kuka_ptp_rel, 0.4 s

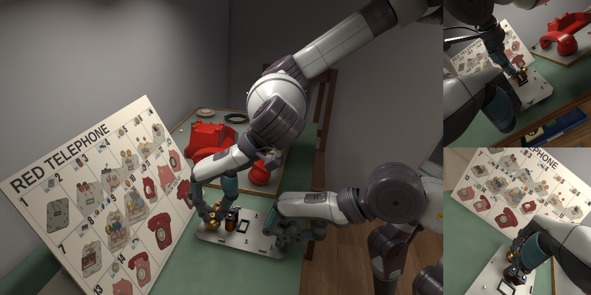R joints 65 23 -67 94 13 -95 88, 743 -32 51, 4 -2 -100, 87 -49 5, 5, tips 20 41 153, 34 67 154, 8 66 153. L joints 34 40 -41 113 35 -45 10, 624 79 24, 20 -17 -96, -75 60 -27, 0, tips 30 -54 100, 25 -62 154, 8 -54 93. Torso joints 523. Base. Camera 924 523 503, -31 -84 -44, -94 34 1

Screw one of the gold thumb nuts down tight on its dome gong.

R: PTP_REL {A1 0.08, A2 -2.19, A3 0.55, A4 -2.25, A5 -0.52, A6 -4.85, A7 5.26}
R: GRIP(6.0)
R: SET_thumb({thumb_x -4.2, thumb_y -12.8, thumb_z 3.1})
R: SET_index({index_x 1.4, index_y 6.2, index_z 1.8})
R: SET_middle({middle_x 0.5, middle_y 4.2, middle_z 1.3})
L: PTP_REL {A1 -0.10, A2 0.03, A3 -0.04, A4 -0.10, A5 0.05, A6 0.13, A7 -0.04}
L: SET_index({index_x 0.0, index_y -1.1, index_z 0.0})
